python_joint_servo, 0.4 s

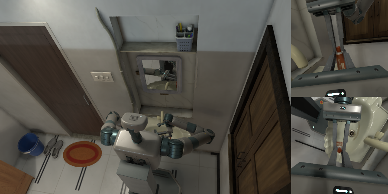R joints 42 33 -68 133 -125 110 157, 388 -125 1002, 1 0 -100, 95 31 1, 17. L joints 50 23 -125 105 -84 -49 -52, 389 -129 974, 38 -92 -1, -92 -38 -1, 30. Torso joints 921. Base. Camera -476 -379 2827, 54 25 -80, 24 -96 -14
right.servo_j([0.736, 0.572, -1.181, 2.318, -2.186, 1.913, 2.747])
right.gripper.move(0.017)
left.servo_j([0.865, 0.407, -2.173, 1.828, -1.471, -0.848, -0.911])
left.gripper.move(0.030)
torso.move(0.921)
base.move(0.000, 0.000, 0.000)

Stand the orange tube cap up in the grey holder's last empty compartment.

right.servo_j([0.736, 0.572, -1.182, 2.321, -2.190, 1.914, 2.749])
right.gripper.move(0.012)
left.servo_j([0.865, 0.406, -2.173, 1.828, -1.470, -0.847, -0.912])
left.gripper.move(0.024)
